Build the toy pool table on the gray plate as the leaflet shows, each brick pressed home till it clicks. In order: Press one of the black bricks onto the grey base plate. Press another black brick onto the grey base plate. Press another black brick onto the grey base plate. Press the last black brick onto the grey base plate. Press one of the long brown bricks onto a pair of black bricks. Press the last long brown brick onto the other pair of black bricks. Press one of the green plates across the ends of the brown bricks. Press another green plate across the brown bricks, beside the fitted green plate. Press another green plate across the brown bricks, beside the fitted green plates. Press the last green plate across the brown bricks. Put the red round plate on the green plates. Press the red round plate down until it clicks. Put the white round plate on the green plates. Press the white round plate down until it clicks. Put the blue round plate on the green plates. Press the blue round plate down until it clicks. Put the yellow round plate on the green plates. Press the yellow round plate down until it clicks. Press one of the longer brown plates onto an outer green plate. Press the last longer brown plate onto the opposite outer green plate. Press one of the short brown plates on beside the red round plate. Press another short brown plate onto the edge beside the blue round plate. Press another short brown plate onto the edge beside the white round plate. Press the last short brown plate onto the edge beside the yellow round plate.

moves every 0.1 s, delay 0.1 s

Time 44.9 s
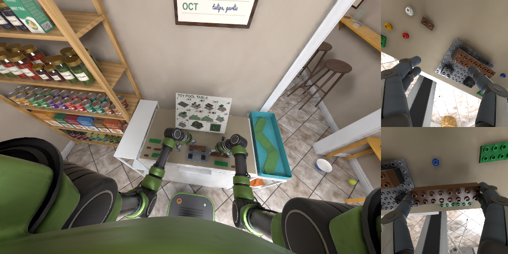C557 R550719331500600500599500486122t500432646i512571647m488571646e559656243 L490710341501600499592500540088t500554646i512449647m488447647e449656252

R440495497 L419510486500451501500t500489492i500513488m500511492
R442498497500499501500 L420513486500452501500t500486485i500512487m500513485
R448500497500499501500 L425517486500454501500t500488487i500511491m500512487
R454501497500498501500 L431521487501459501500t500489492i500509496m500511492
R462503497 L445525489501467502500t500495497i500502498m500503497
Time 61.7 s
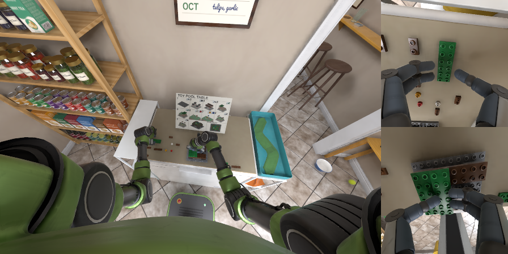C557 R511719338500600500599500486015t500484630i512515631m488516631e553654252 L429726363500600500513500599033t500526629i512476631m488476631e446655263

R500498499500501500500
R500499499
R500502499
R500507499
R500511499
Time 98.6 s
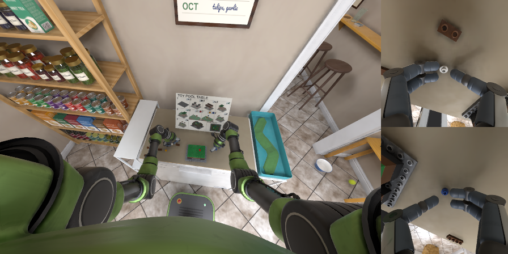C557 R551727345500600500579500562019t500482630i512517631m488517631e560648273 L465732357500600500596500526018t500519629i512483631m488483630e448654268

L500502499
L500500499
Lt500497500i500504500m500504500
Lt500496501i500505500m500505500
Lt500496501i500505500
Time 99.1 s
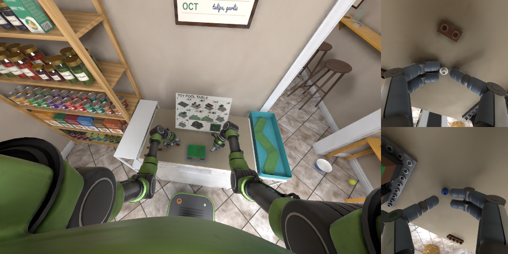C557 R551727345500600500579500561019t500482630i512517631m488517631e560648273 L464733357500600500596500526015t500517629i512485631m488484630e448654269

Lt500496500i500505500m500505500
Lt500495500i500505500m500505500
Lt500495500i500505500m500505500
Lt500501500i500500499m500505500
Lt500499499i500502499m500501499
R500500499 Lt500497498i500502498m500501498
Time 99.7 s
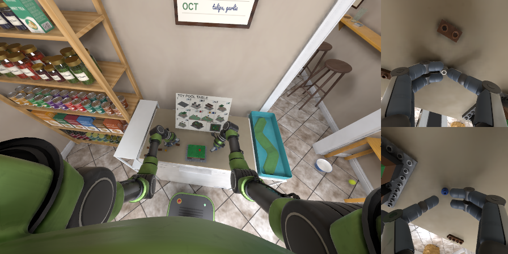C557 R551727346500600500579500561019t500482630i512517631m488517631e560648273 L464733357500600500596500526006t500513630i512490631m488491631e448654269

Lt500497499m500500499
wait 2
L502488498
L505476496500501500500
L518464490500505500500
L533460482500509500500
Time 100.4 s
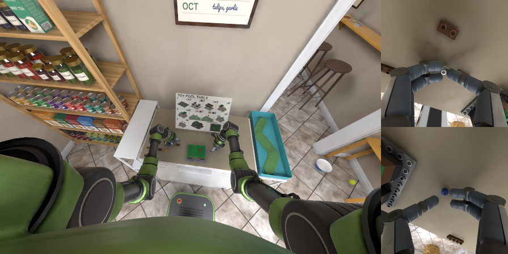C557 R551727345500600500579500561019t500482630i512517631m488517631e560648273 L466728356500600500597500526005t500512629i512490631m488490631e448654267

L550463474500513500500
L561471468500515500500
L566480466500517500500
L566488466500517499500
L559495470499515499500
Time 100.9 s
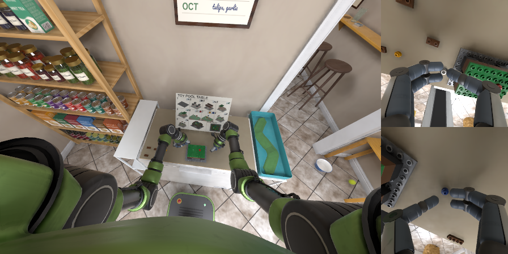C557 R551727345500600500579500561019t500482630i512517631m488517631e560648273 L488716345499600501600501506005t500512629i512490631m488490631e450655260

L550500474499513499500
L537505480499509499500
L525508486500507499500
L514509492
L506508496m500502499
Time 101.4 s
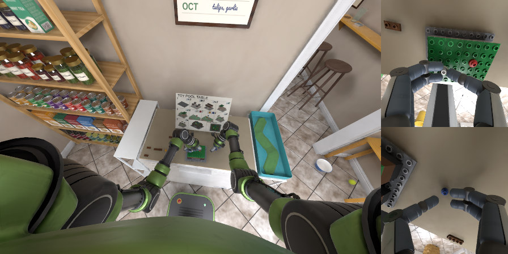C557 R551727345500600500579500561019t500482630i512517631m488517631e560648273 L505717336500600500600500490005t500512629i512490631m488490631e452655259

hold
hold
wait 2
L500499499
L500498499
L500500499
